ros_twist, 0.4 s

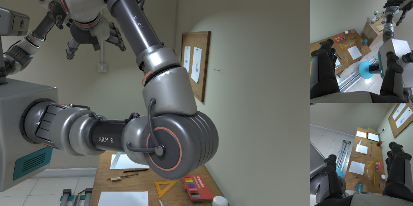R 191 -272 664, 73 51 -46, 67 -68 31, 126, tips 0 -75 145, 23 74 147, 0 74 147, -23 74 147. L 424 54 716, -13 -82 -56, -99 5 16, 126, tips 0 76 145, 23 -74 147, 0 -74 147, -23 -74 147. Base. Camera -334 -756 697, 85 46 -26, 48 -87 4

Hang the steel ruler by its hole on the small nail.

right_twist: {linear: {x: 0.000, y: 0.000, z: 0.000}, angular: {x: 0.00, y: 0.00, z: 0.00}}
right_gripper: {position: 0.126}
right_thumb: {thumb_x: 0.000, thumb_y: 0.000, thumb_z: 0.000}
right_index: {index_x: 0.000, index_y: 0.000, index_z: 0.000}
right_middle: {middle_x: 0.000, middle_y: 0.000, middle_z: 0.000}
right_ring: {ring_x: 0.000, ring_y: 0.000, ring_z: 0.000}
left_twist: {linear: {x: 0.000, y: 0.000, z: 0.000}, angular: {x: 0.00, y: 0.00, z: 0.00}}
left_gripper: {position: 0.126}
left_thumb: {thumb_x: 0.000, thumb_y: 0.000, thumb_z: 0.000}
left_index: {index_x: 0.000, index_y: 0.000, index_z: 0.000}
left_middle: {middle_x: 0.000, middle_y: 0.000, middle_z: 0.000}
left_ring: {ring_x: 0.000, ring_y: 0.000, ring_z: 0.000}
cmd_vel: {linear: {x: 0.265, y: 0.195}, angular: {z: -0.486}}
